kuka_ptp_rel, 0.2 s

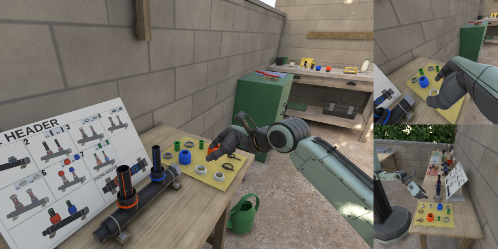R joints 14 -7 119 -2 -57 61, 602 -91 121, 60 37 -71, 52 -86 0, 33, tips 20 20 149, 20 93 150, 8 52 89, -13 48 79. Torso joints 730. Base. Camera 287 359 475, 63 -65 -43, -71 -70 2

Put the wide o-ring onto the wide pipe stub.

PTP_REL {A1 7.62, A2 -0.36, A3 -2.98, A4 7.42, A5 2.86, A6 -8.95}
GRIP(32.8)
SET_middle({middle_x 0.3, middle_y -0.1, middle_z 1.1})
